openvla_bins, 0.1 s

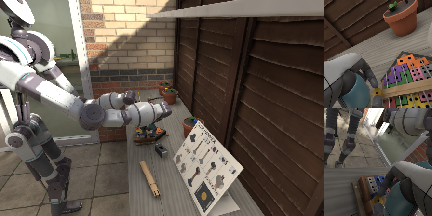R -96 188 1355, -1 90 44, -82 -25 51, 8, tips 24 37 134, 26 77 136, 8 54 93. L -128 116 1509, -2 91 41, -89 17 -43, 9, tips 24 -36 133, 27 -77 135, 9 -54 92. Base. Camera 1571, 2 -91 -42

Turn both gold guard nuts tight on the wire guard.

128 128 127 127 163 144 12 128 129 127 128 127 128 128 128 126 129 128 128 127 163 144 14 128 126 128 128 129 128 128 128 126 128 128 128
